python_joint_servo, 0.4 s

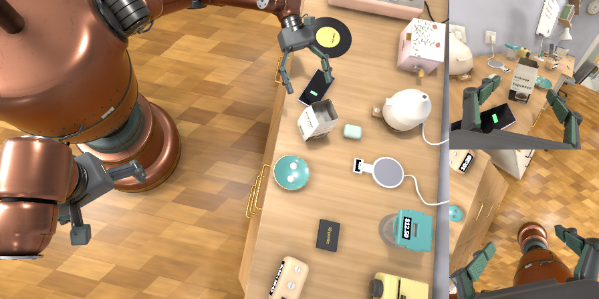R joints 137 45 -94 76 -49 97 -122, 510 6 367, 0 0 -100, 0 -100 0, 138. L joints -22 43 56 120 100 -56 146, 453 627 126, 93 -24 -26, -25 -97 0, 115. Torso joints 285. Camera 704 159 1022, -23 15 -96, 53 85 0
right.servo_j([2.389, 0.789, -1.645, 1.330, -0.850, 1.696, -2.133])
right.gripper.move(0.138)
left.servo_j([-0.391, 0.742, 0.982, 2.095, 1.739, -0.976, 2.553])
left.gripper.move(0.115)
torso.move(0.285)

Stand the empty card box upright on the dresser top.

right.servo_j([2.390, 0.789, -1.645, 1.331, -0.850, 1.696, -2.133])
left.servo_j([-0.415, 0.744, 1.038, 2.098, 1.786, -1.009, 2.547])
